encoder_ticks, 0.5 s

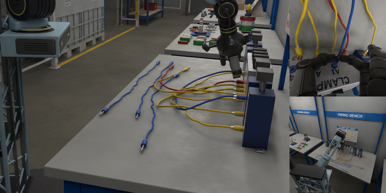R joints 35 47 30 96 -8 27 -92, 832 -107 929, 31 23 -92, 9 96 27, 5, tips 0 -16 157, 30 98 175, 0 12 159, -30 107 171. Torso joints 522. Base. Camera 368 -1426 1293, 9 94 -33, 100 -8 4
2448,2581,2393,3137,1958,2360,1002,5,0,-16,157,30,98,175,0,12,159,-30,107,171,522,0,0,2048

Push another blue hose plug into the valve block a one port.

2440,2600,2390,3094,1954,2380,1000,0,0,-1,148,30,98,175,0,-13,143,-30,107,171,522,0,0,2048
